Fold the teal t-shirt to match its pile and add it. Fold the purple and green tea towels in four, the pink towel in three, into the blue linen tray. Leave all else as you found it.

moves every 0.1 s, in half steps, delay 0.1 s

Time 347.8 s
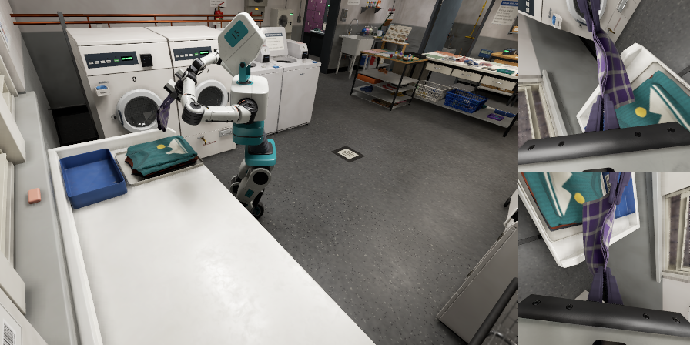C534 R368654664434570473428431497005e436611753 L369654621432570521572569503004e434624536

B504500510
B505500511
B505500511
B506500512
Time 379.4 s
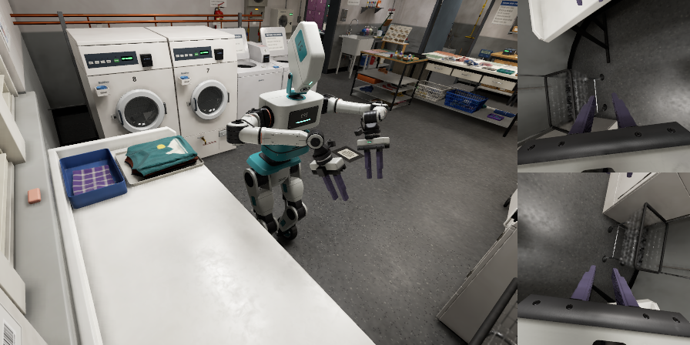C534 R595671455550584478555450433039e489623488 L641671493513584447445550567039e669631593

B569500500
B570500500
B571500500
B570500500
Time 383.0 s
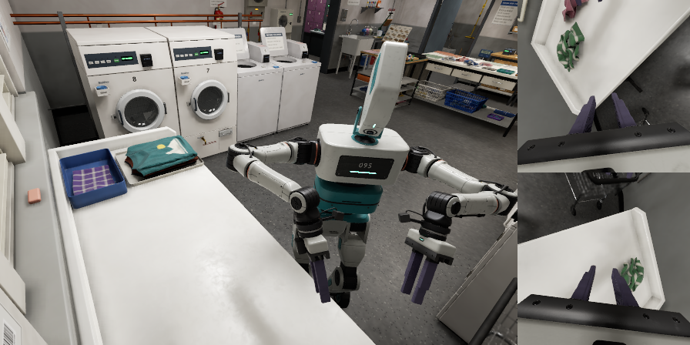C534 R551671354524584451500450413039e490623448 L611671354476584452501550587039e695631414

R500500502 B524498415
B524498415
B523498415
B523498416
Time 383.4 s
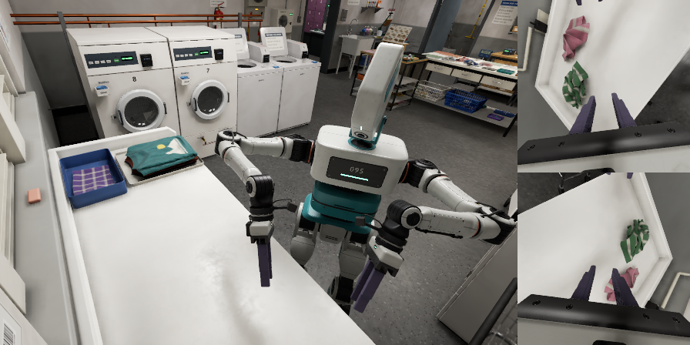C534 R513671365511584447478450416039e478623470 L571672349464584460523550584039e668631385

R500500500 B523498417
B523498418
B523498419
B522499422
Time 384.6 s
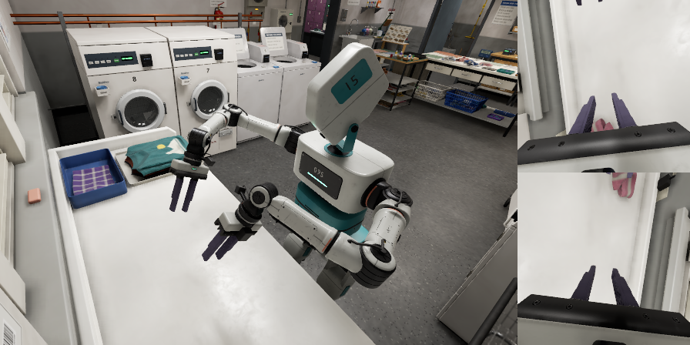C534 R437671432475584451431450448039e477623536 L473671383447584491570550551039e571631351

B511499458
B510500463
B509500469
B507500475
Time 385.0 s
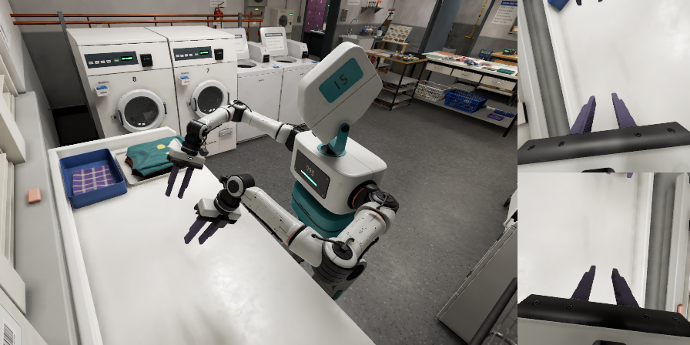C534 R429671450469584455424450458039e481623548 L458671397446584498576550541039e551631352

L502500498 B505500481
B504500487
R503500496 L502500498502498500500 B502500493
R501500496
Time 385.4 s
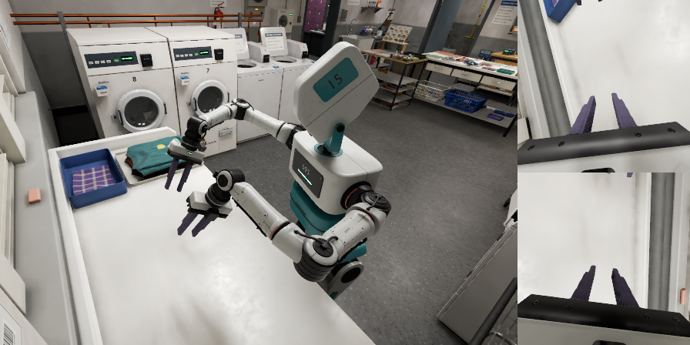C534 R426671458467584457422450462039e484623553 L452671404446584501578550537039e542631353

L500500500500500500500
hold
hold
L508500485502492498500
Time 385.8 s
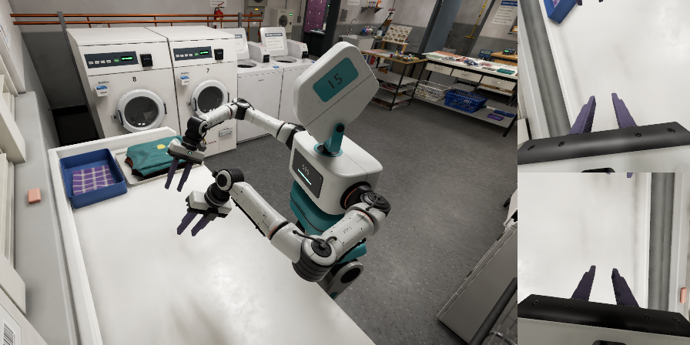C534 R426671459466584457422450463039e484623553 L451671404446584501578550537039e542631353

L521500469505484497500
L531500452509476495500
L539500439511470495500
L544502433511466493500
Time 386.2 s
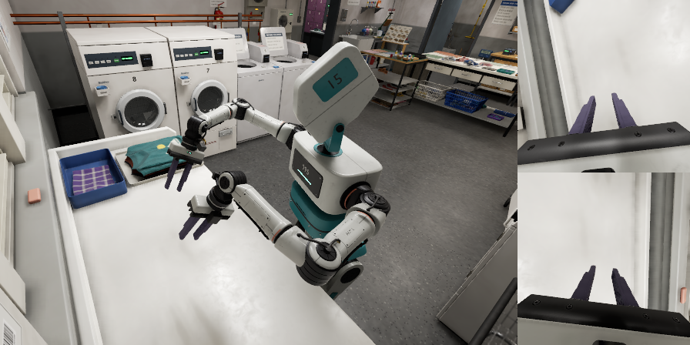C534 R426671459466584457422450463039e484623553 L454671400447585499576548544039e545631350

L542504431509466493500
L542504431509466493500
L542504431511466493500
L540504431511466491500
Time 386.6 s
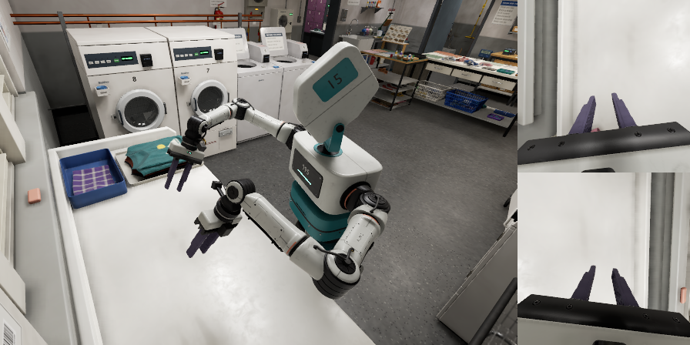C534 R426671459466584457422450463039e484623553 L463672385452587493564540566039e554632343

L540504431511466491500
L540504433511466493500
L540504431509466493500
L540506431509466493500
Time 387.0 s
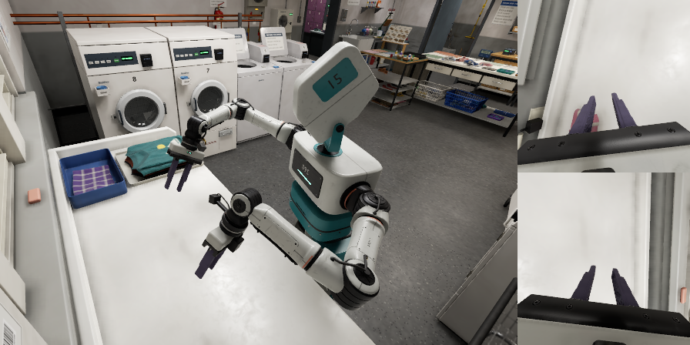C534 R426671459466584457422450463039e484623553 L473673368459591489543530585039e562633338

L538506431511466493500
L538506429509466495500
L538506429506464497500
L538510431506464499500e536498489
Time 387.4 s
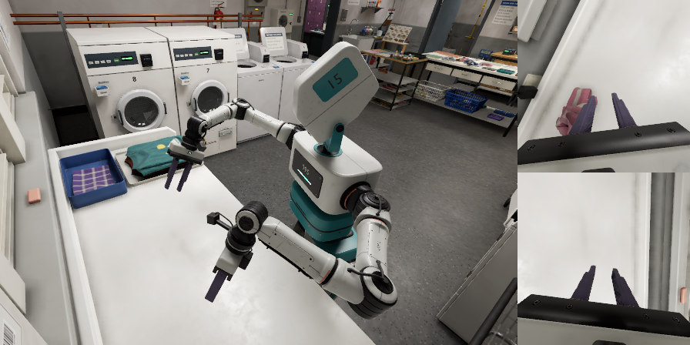C534 R426671459466584457422450463039e484623553 L482674353466593487521521595039e571634334

L536512430504464499500
L536514428504464501500
L536516428504464501500
L536518428504464501500
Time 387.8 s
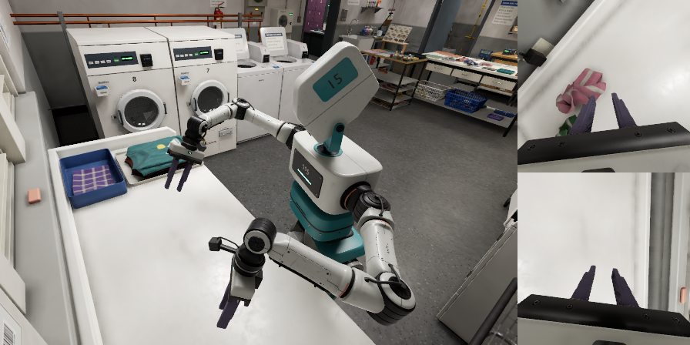C534 R426671459466584457422450463039e484623553 L490676338471594482494517598039e579635332

L536520428504464501500
L536522428504464501500
L534524428504464501500
L534524428504464501500
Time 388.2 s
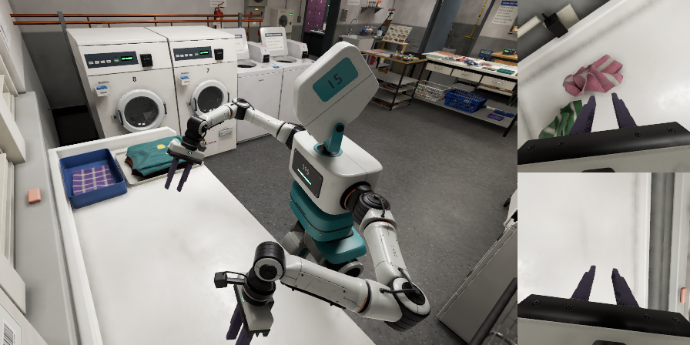C534 R426671459466584457422450463039e484623553 L498681322476595478468513594039e587637330

L534526428504464501500
L534528428504464501500
L532528428504464501500
L533530426504464501500
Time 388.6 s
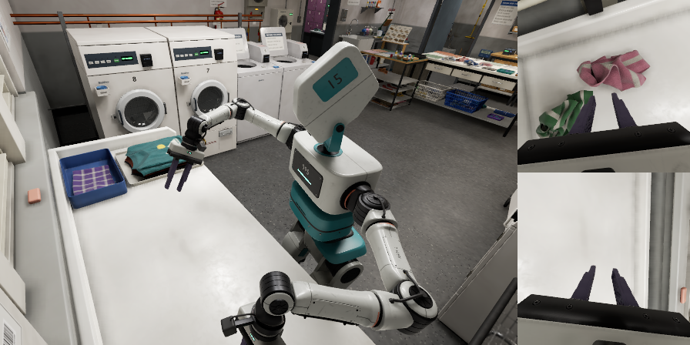C534 R426671459466584457422450463039e484623553 L505686308481595476446510584039e591639330

L532530430502466500500
L526524443502472500500
L518518458502480500500
L507508479500490500500
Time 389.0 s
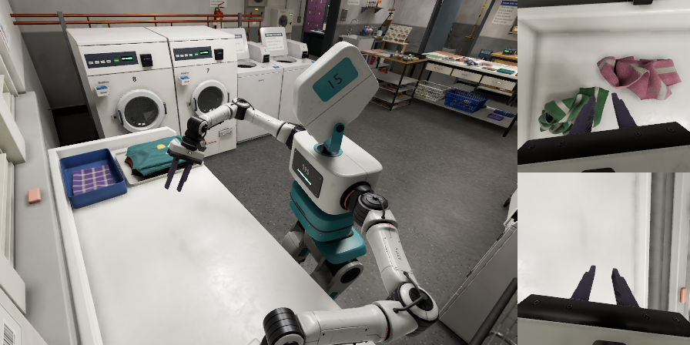C534 R426671459466584457422450463039e484623553 L512693291488596475425507565039e592641330

L501502494
L500500500
hold
hold
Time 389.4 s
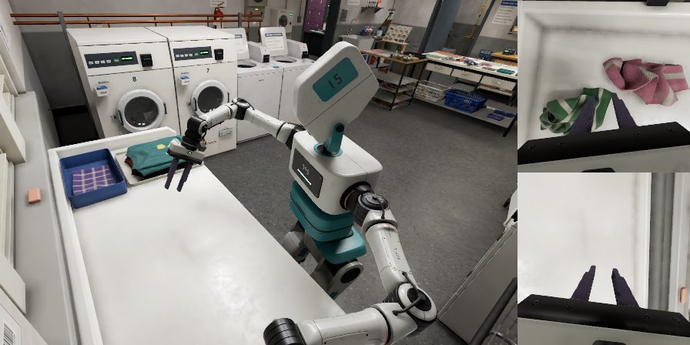C534 R426671459466584457422450463039e484623553 L513694289489596475422507562039e591641330

hold
L500500502500508500500
L500500502500516498500e504494499
L502502502503524494500
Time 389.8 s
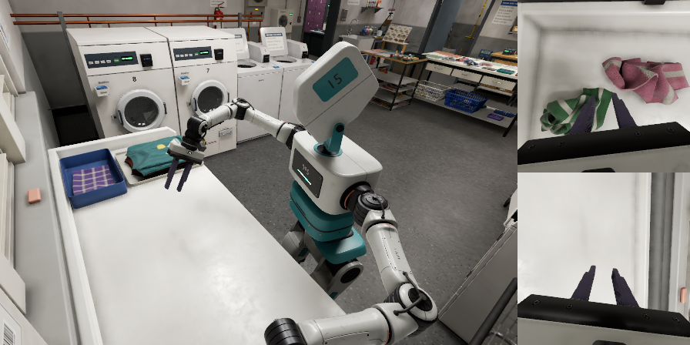C534 R426671459466584457422450463039e484623553 L513694289488596475424508565039e592641330

L502502502503532492503
L500504502501536494500
L499504504501536494500
L502506502503536492500
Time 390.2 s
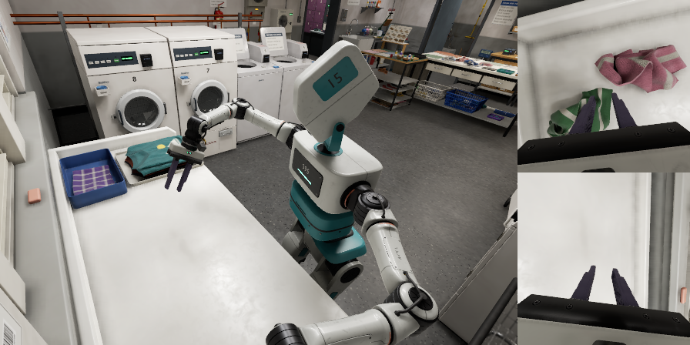C534 R426671459466584457422450463039e484622553 L514695289487597479443510581040e592640330

L500508502503536492500
L500510502501534492500
L502510502501534494500
L502510502503536494500
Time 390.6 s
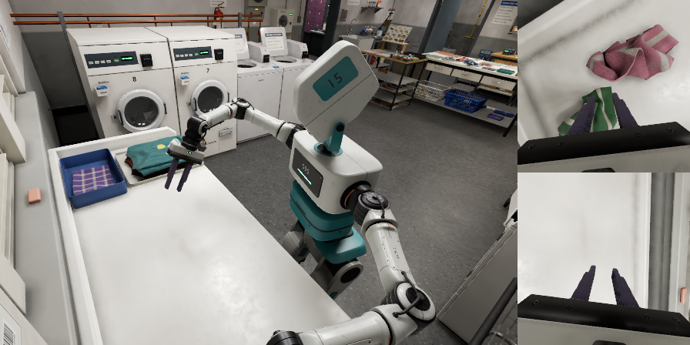C534 R426671459466584457422450463039e484622553 L514696290488598484467511594042e590640330

L500510500503536492500
L500512502501536492500
L500512502501534492500
L500512500501534492500
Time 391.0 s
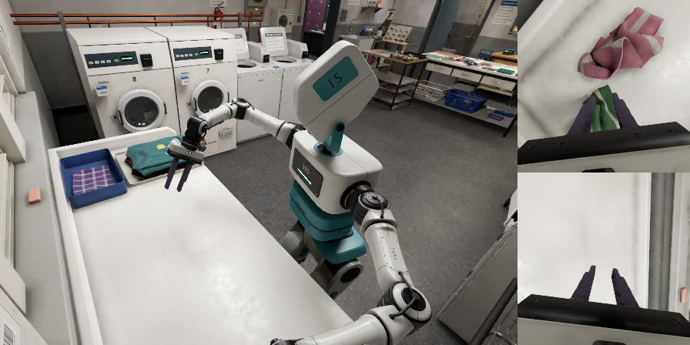C534 R426671459466584457422450463039e484622553 L514699290490599489494511599042e588641330

L500514500503536494503
L500516502503536494500
L500514502501534492500
L500514500501534492500
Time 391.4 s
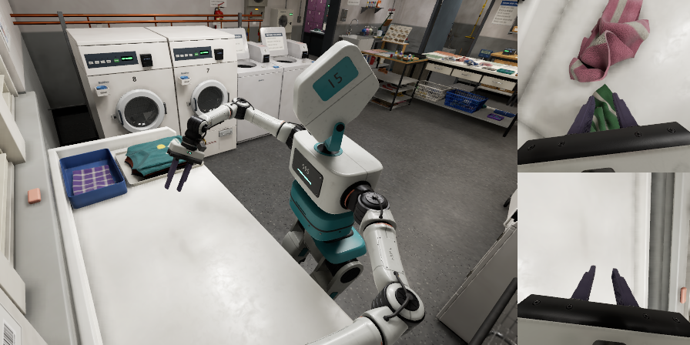C534 R426671459466584457422450463039e484622553 L514702290492599493521509597042e585642331

L500516500501536492500
L500516500503536494500
L500516500503536494500
L500516500501536494500
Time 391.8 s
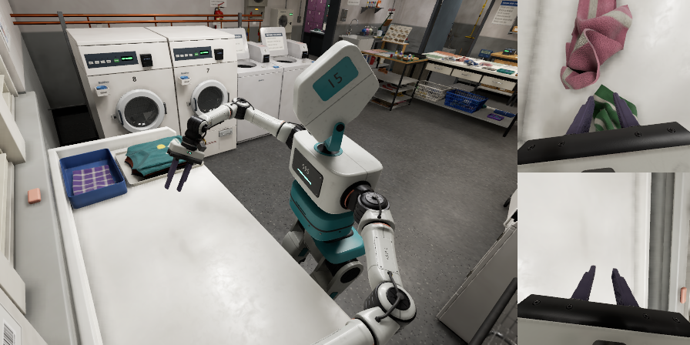C534 R426671459466584457422450463039e484622553 L514705290496600496547505588045e581642331

L500518500501536494500
L498520500503536496500
L498522500503534496500
L498524498503534496500
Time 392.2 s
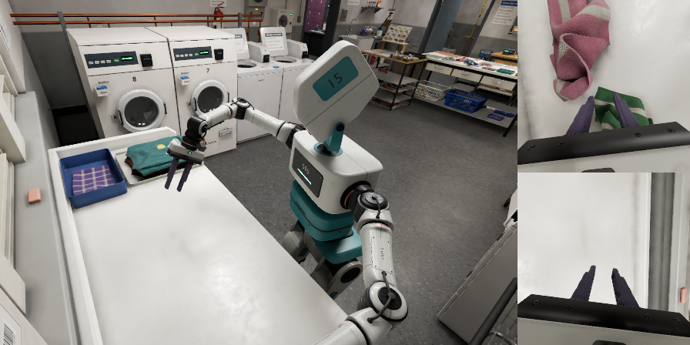C534 R426671459466584457422450463039e484622553 L514709290499600498569502572045e578644332

L498526498503536496500
L498526498502536498500
L496526499502534498500
L498522500502528498500
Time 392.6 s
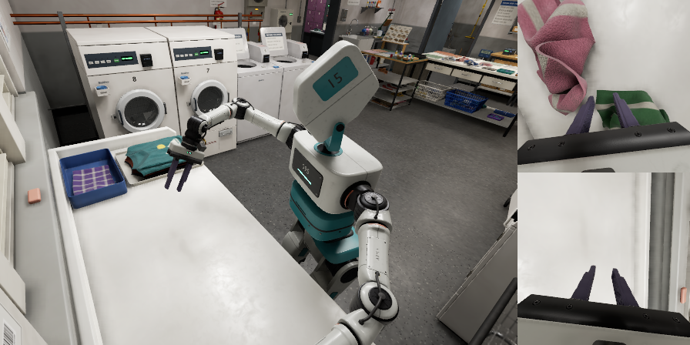C534 R426671459466584457422450463039e484622553 L513715290501600500586499551045e574645333

L498516498500520498500
L498508498500512498500
L500502500500504500500
L500500500
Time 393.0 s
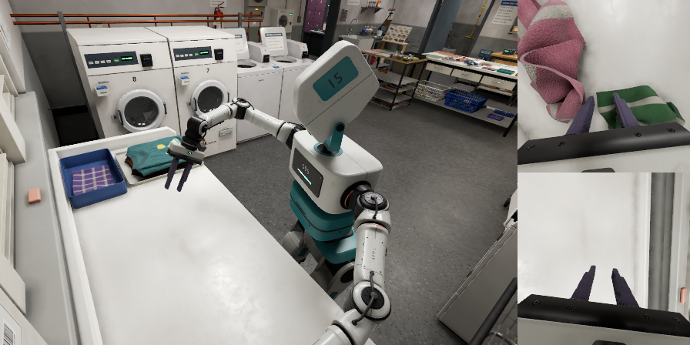C534 R426671459466584457422450463039e484622553 L513718290503600501592497539045e571647334

hold
hold
L500502500
L500512500
L500520500
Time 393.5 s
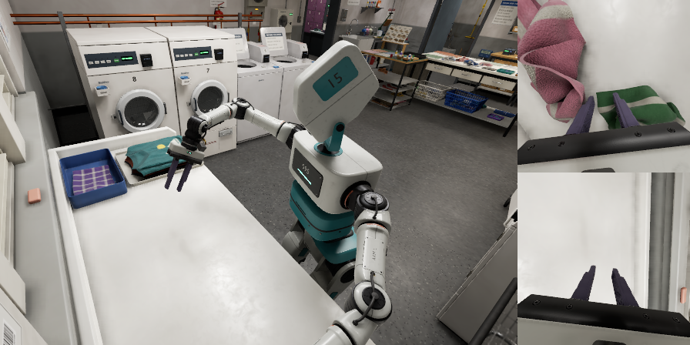C534 R426671459466584457422450463039e484622553 L513718290502600501592498539045e572647334

L500524500
L502522500
L500516502
hold
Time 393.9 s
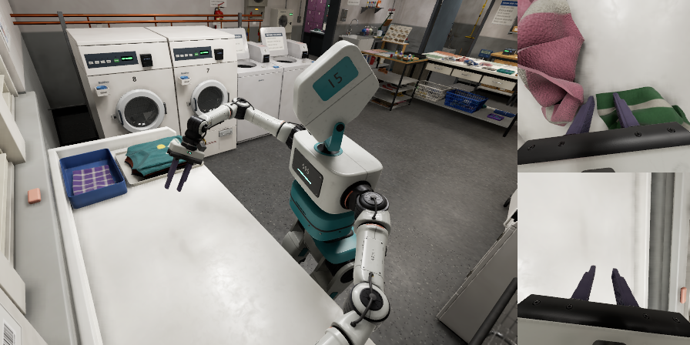C534 R426671459466584457422450463039e484622553 L513722290502600501592498539045e571648334

L500514500
L502512500500500500495
L504510503
L506510503500500500488
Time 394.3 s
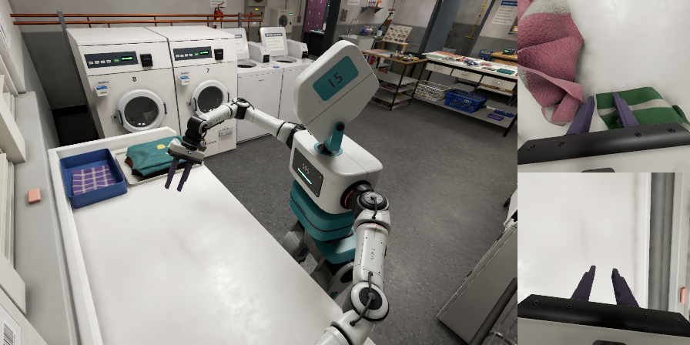C534 R426671459466584457422450463039e484622553 L513722290502600501592498539045e571648334

L506508503
L506508501500500500489
L506510501
L506508501500500500492
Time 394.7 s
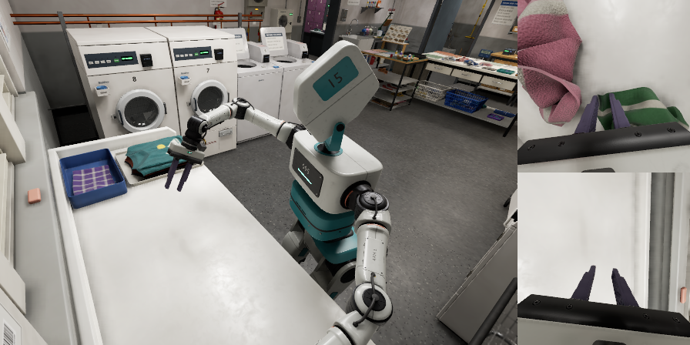C534 R426671459466584457422450463039e484622553 L514722291503600501592497539026e573648334

L508508501
L508510501500500500494
L510510503
L508508501500500500496
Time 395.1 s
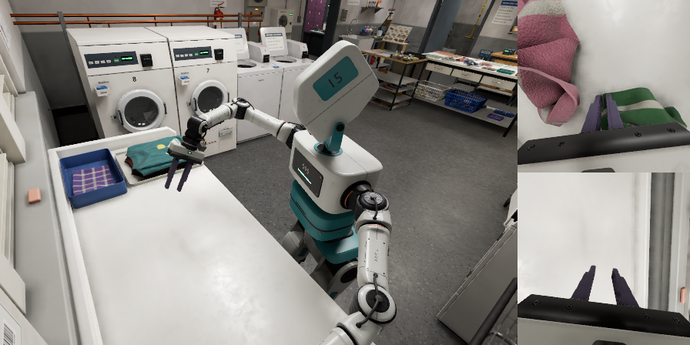C534 R426671459466584457422450463039e484622553 L515722291502600501592497539012e575648333

L508508501
L508508501
L510508503
L510508503
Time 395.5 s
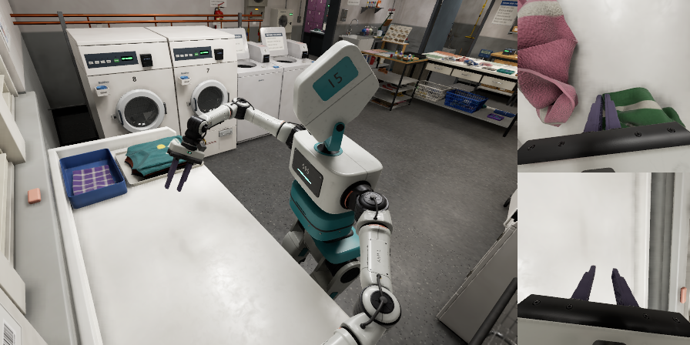C534 R426671459466584457422450463039e484622553 L516722291502600500592498539007e577648333

hold
hold
hold
L504510501
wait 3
L502508498
hold
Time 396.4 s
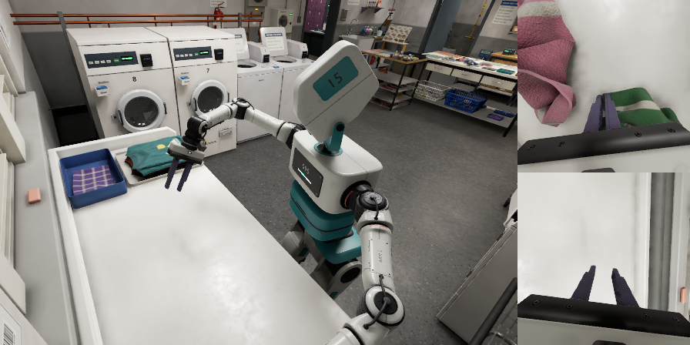C534 R426671459466584457422450463039e484622553 L517722292502600500592498539007e578648332

L504506501
hold
hold
L502506498
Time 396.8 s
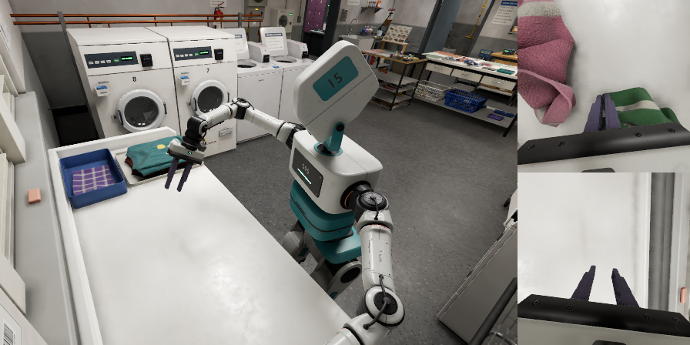C534 R426671459466584457422450463039e484622553 L517722292502600500592498539006e578648332

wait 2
L500502500500500500500
hold
L500502498500500500495
hold
L500500500
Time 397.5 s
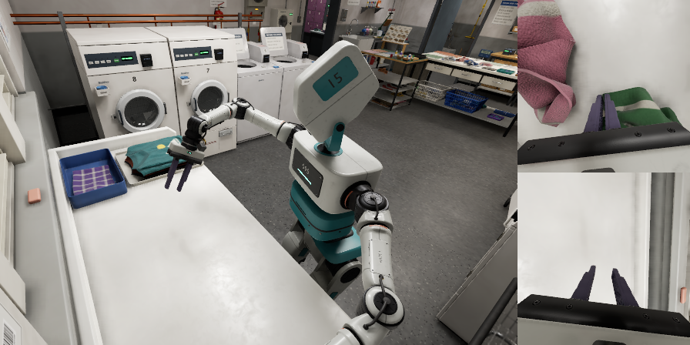C534 R426671459466584457422450463039e484622553 L517721292502600501592498539006e578648332

hold
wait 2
L500502500500500500506
hold
L502504500
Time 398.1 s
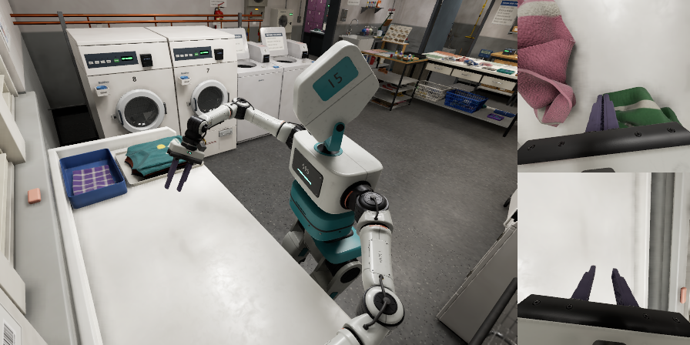C534 R426671459466584457422450463039e484622553 L517721292502600501592498539003e578648332

hold
hold
L502504500500500500495
hold
hold
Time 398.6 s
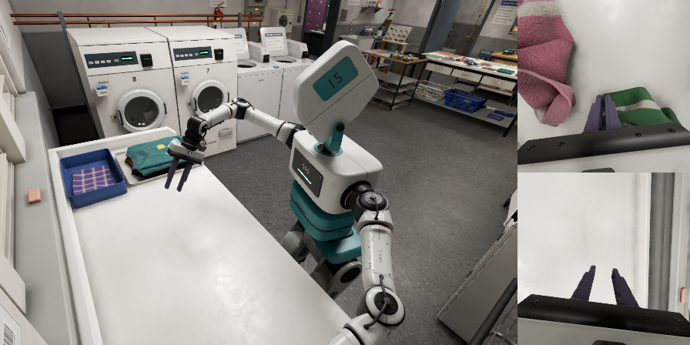C534 R426671459466584457422450463039e484622553 L517722292502600501592498539007e579648332

hold
hold
hold
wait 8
R516504512498506500500 L502490500
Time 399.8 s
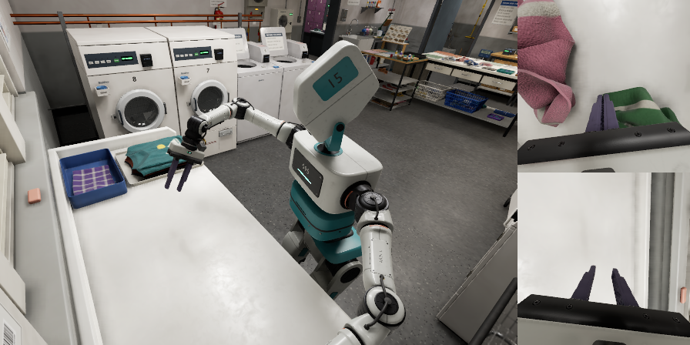C534 R426671459466584457422450463039e484622553 L517721292502600501592498539003e579648332

R537508525498516500500 L506474501
R551510539496524499500 L510450503500498502500
R558510548494528499503 L513432508499498504500
R548512547493524495500 L518424515503500505500
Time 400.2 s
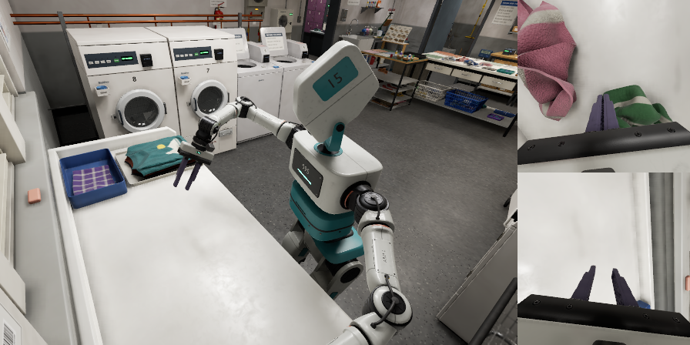C534 R433673464462583460418449472039e488623560 L518716292501600500592499540003e581646331

R533512539491516493505 L521422521507500505500
R521512535489512490500 L524420532509500505500
R517512535487510490500 L526416542511500506500
R513510534487510490500 L527412552511500508500
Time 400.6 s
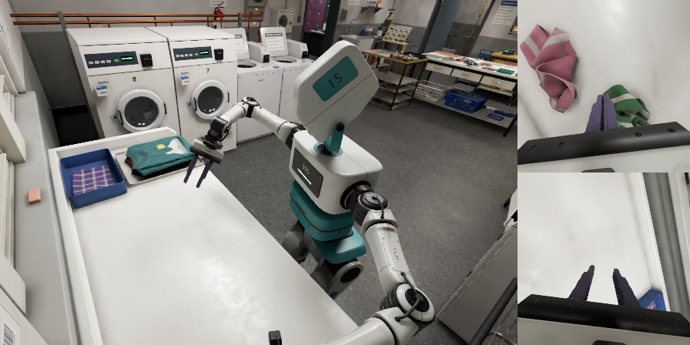C534 R441675473460582459413452488044e495627570 L523699297497600504592501540003e590641330

R512510532489510490504 L526414558511500508500
R510510530489508490500 L526416562511500506500
R508510529487508490500 L521418566511500506500
R508508527487510490500 L513422564511500506500
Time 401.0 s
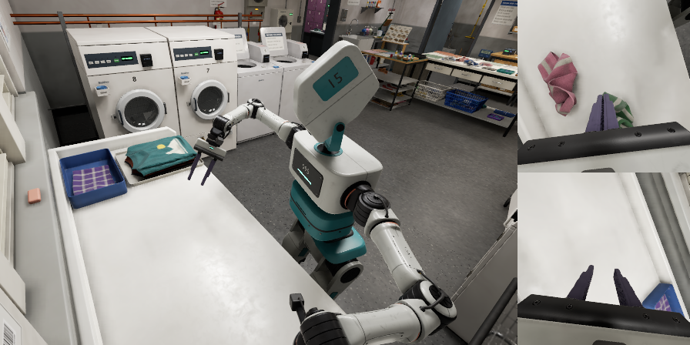C534 R444678481463581454409458500048e501631578 L529678311491599512592504540003e600638330

R509508523487510490504 L508426562511502506500
R509508519489510490500 L500430561513502508500
R509508521491508491500 L495432564515502510500
R509508519489508488500 L490432569515502510500e498480502
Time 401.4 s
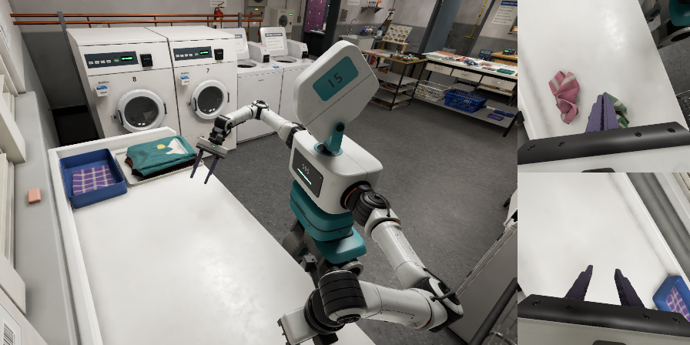C534 R445679486465579450407465510052e508634583 L530662324485597520592506540003e602635330

R507508519489508488503 L488434573515502508500e494476501
R508508517489508488500 L483434576515502510500e490482501
R508508517489510488500 L481436580513500510500e486482502
R508508515491510489500 L476440584513500510500
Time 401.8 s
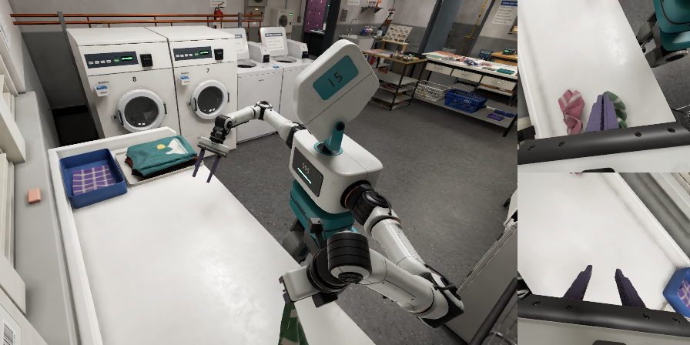C534 R447681490468577445405474519055e513636587 L527647340479593529591509540003e601631330

R508506515491508489503 L474442585515502510500
R508504513489508488500 L470444585515502510500
R508506513489508488500 L470450585514502512500
R509508511489508488500 L466454586514502512500
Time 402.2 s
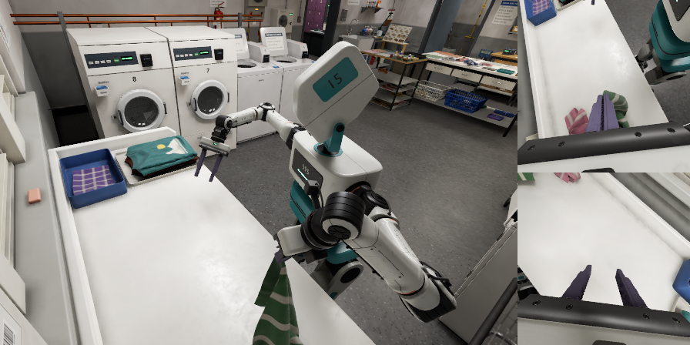C534 R449682493471576442405484527058e517639589 L521635359472588538591511540003e595627331

R511508510489508488500 L462460584515502510500
R511508510490508486500 L460464581513500508500
R513508508492508485500 L459468579511500506500
R513508508490508482500 L459472579510502503500e458478510
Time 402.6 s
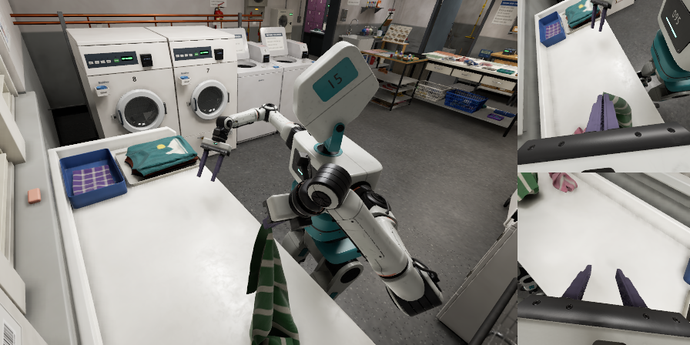C534 R451684495475574437406496533058e521640591 L513626377467582546590513540003e588624332

R513508506491506481500 L457474579510502503500
R513508508491506479500 L456474583510500503500
R513508506491506479500 L454474582510500501500
R513506506491506481500 L454476584510500501500
